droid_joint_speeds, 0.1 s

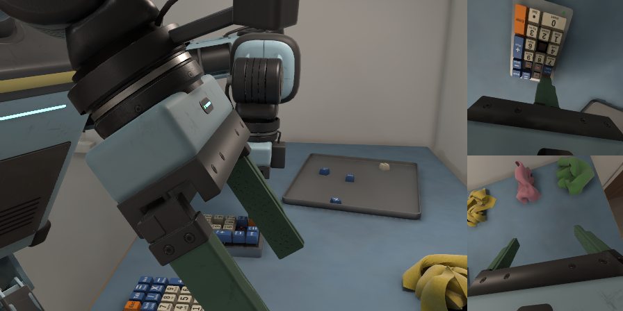R joints -24 146 61 80 -72 55 18, 690 -207 209, 52 22 -83, 39 -92 1, 110. L joints 135 52 -101 122 -83 86 -86, 438 224 45, 0 0 -100, -43 90 0, 0. Torso joints 342. Base. Camera 805 -443 363, -50 82 -28, 85 52 1

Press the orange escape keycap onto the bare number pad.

[-0.01, 0.01, 0.00, -0.02, 0.01, 0.00, -0.01, 0.00, -0.05, 0.00, -0.02, -0.01, -0.05, -0.03, -0.01, 1.00, 0.000, 0.000, 0.000, 0.00]
